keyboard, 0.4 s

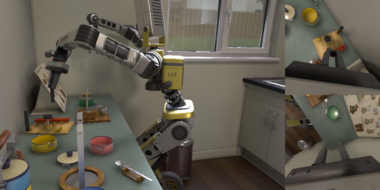R -320 122 1594, 0 100 0, -100 0 2, 36. L -431 257 1134, -21 92 -33, -84 0 54, 17. Base. Camera 465, 1 25 97, 100 -3 0

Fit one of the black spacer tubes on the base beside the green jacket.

L> d74 r46 w35 e5 x6
